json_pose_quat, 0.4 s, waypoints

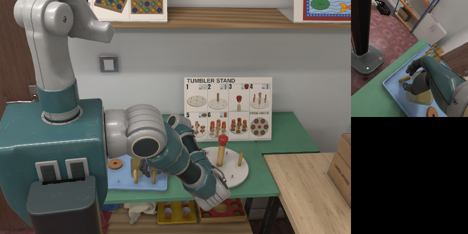R 392 -238 965, -2 0 -100, -16 99 0, 28, tips 15 26 124, 23 68 125, 7 68 126, -10 40 66, -21 39 59. Base. Camera -535 -111 1867, 81 -18 -56, -19 -98 4
{"arm": {"position": [0.392, -0.238, 0.965], "rotation": [0.008, 0.081, -0.997, 0.002], "gripper": 0.028, "thumb": [0.015, 0.026, 0.124], "index": [0.023, 0.068, 0.125], "middle": [0.007, 0.068, 0.126], "ring": [-0.010, 0.040, 0.066], "little": [-0.021, 0.039, 0.059]}, "base": [0.000, 0.000, 0.000]}

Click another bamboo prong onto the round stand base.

{"arm": {"position": [0.393, -0.238, 0.964], "gripper": 0.017, "thumb": [0.015, 0.031, 0.124], "index": [0.024, 0.064, 0.125], "middle": [0.007, 0.061, 0.126]}}
